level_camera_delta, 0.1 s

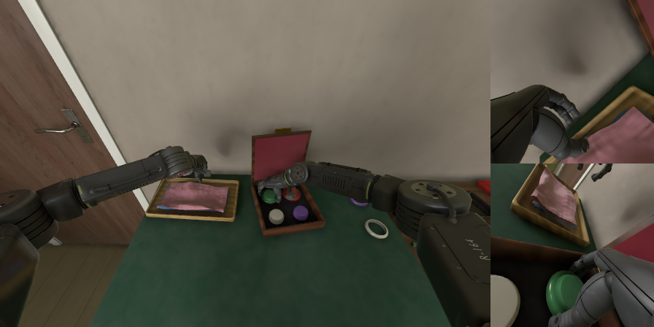R 95 583 470, -2 100 1, -85 -3 53, 63, tips 13 2 104, 20 77 106, 5 78 105, -8 35 48, -18 34 43. L -158 481 487, 1 99 14, -9 14 -99, 30, tips 13 -18 105, 20 -61 105, 5 -61 105, -8 -33 56, -18 -32 50. Base. Head 0 41. Camera 604, 0 66 75, 100 0 0

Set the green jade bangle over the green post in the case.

R500501501500500500486t499506500i500498500m500497500r500501500l500500500 L500500500500500500499t500500500i500500500r500500500l501500500 B500500500
